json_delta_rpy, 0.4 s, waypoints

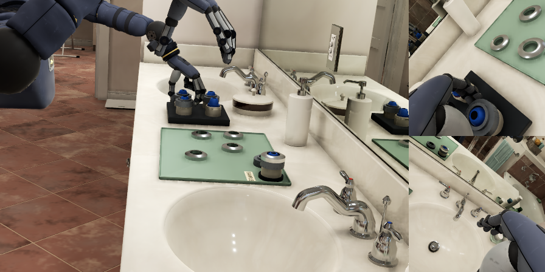R 390 -419 335, 0 0 -100, 98 -20 0, 96, tips 15 -12 123, 21 106 124, 4 106 125, -13 107 122, -28 104 102. L 512 317 68, -1 0 -100, -91 42 1, 58, tips 16 -10 125, 24 -83 126, 6 -83 125, -10 -41 62, -22 -40 57. Base. Camera 202 -1426 497, 20 93 -29, 98 -19 8

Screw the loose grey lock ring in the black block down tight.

{"right": {"position": {"x": 0.3, "y": -0.3, "z": -0.2}}, "left": {"position": {"x": 0.8, "y": 0.8, "z": 0.3}, "rotation": {"roll": 0.0, "pitch": 0.2, "yaw": 37.8}, "thumb": {"thumb_x": -0.1, "thumb_y": -0.4, "thumb_z": 0.0}, "index": {"index_x": 0.0, "index_y": 0.5, "index_z": 0.0}, "middle": {"middle_x": 0.0, "middle_y": 0.1, "middle_z": 0.0}, "ring": {"ring_x": 0.0, "ring_y": 0.0, "ring_z": 2.5}, "little": {"little_x": 0.4, "little_y": 0.3, "little_z": 0.9}}, "base": {"forward": -0.1, "left": 0.0, "turn_left": 0.0}}
